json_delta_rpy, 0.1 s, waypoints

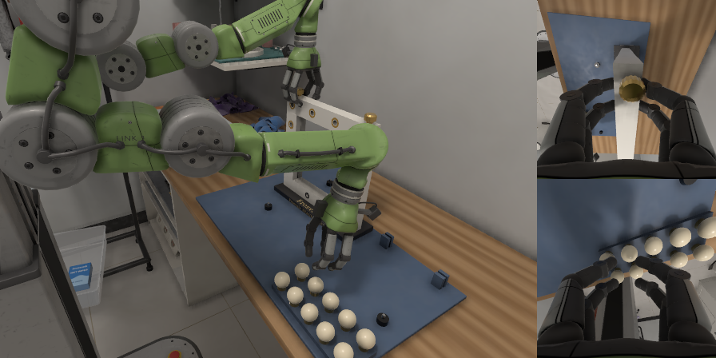R 418 -254 897, -24 4 -97, -30 -95 4, 25, tips 18 -20 146, 18 20 147, -18 20 147, -18 -20 147. L 622 120 1109, 2 0 -100, 100 5 2, 26, tips 19 22 145, 18 -21 144, -18 -20 144, -18 22 145. Base. Camera 40 -646 1391, 46 74 -50, 86 -52 2

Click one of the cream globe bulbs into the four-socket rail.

{"right": {"position": {"x": -0.7, "y": 20.2, "z": -9.5}, "rotation": {"roll": 1.6, "pitch": 1.0, "yaw": 8.2}, "grip": 0.20, "thumb": {"thumb_x": 0.0, "thumb_y": -0.1, "thumb_z": 0.0}, "index": {"index_x": 0.0, "index_y": 0.4, "index_z": 0.1}, "middle": {"middle_x": 0.0, "middle_y": 0.4, "middle_z": 0.1}, "ring": {"ring_x": 0.0, "ring_y": -0.4, "ring_z": 0.1}}, "left": {"position": {"x": -2.1, "y": 0.0, "z": -14.7}, "rotation": {"roll": -0.1, "pitch": 0.8, "yaw": -0.1}, "grip": 0.10, "thumb": {"thumb_x": -0.3, "thumb_y": -38.4, "thumb_z": -23.3}, "index": {"index_x": 0.0, "index_y": 49.1, "index_z": -35.2}, "middle": {"middle_x": 0.0, "middle_y": 47.7, "middle_z": -33.4}, "ring": {"ring_x": 0.0, "ring_y": -50.5, "ring_z": -36.4}}, "base": {"forward": 0.1, "left": 0.1, "turn_left": 0.0}}
